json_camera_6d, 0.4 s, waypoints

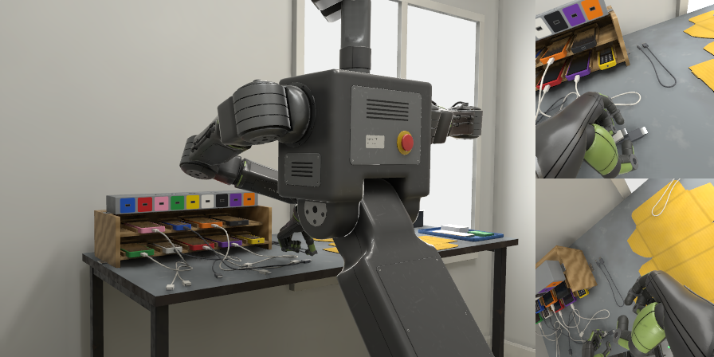R 254 -37 1674, -72 44 -54, -6 74 67, 8, tips 17 31 107, 18 64 108, 7 43 74, -10 40 66, -22 39 59. L 98 214 1444, 24 93 28, 67 4 -74, 15, tips 17 -26 106, 17 -68 107, 6 -43 75, -10 -40 67, -21 -39 60. Base. Camera 303, 1 -100 -5
{"right": {"position": [0.254, -0.037, 1.674], "rotation": [-0.692, -0.516, 0.505, -0.057, 0.737, 0.674], "gripper": 0.008, "thumb": [0.017, 0.031, 0.107], "index": [0.018, 0.064, 0.108], "middle": [0.007, 0.043, 0.074], "ring": [-0.010, 0.040, 0.066], "little": [-0.022, 0.039, 0.059]}, "left": {"position": [0.098, 0.214, 1.444], "rotation": [0.697, -0.368, 0.616, 0.675, 0.044, -0.737], "gripper": 0.015, "thumb": [0.017, -0.026, 0.106], "index": [0.017, -0.068, 0.107], "middle": [0.006, -0.043, 0.075], "ring": [-0.010, -0.040, 0.067], "little": [-0.021, -0.039, 0.060]}, "base": [0.000, 0.000, 0.000]}

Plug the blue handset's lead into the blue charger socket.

{"right": {"position": [0.255, -0.037, 1.674], "rotation": [-0.692, -0.516, 0.505, -0.057, 0.737, 0.674], "gripper": 0.008, "thumb": [0.017, 0.030, 0.106], "index": [0.018, 0.064, 0.108], "middle": [0.006, 0.043, 0.075], "ring": [-0.010, 0.040, 0.066], "little": [-0.021, 0.039, 0.059]}, "left": {"position": [0.105, 0.231, 1.451], "rotation": [0.717, -0.165, 0.678, 0.692, 0.046, -0.721], "gripper": 0.015, "thumb": [0.017, -0.026, 0.106], "index": [0.017, -0.068, 0.107], "middle": [0.006, -0.044, 0.075], "ring": [-0.010, -0.040, 0.067], "little": [-0.021, -0.039, 0.059]}, "base": [0.000, 0.000, 0.000]}
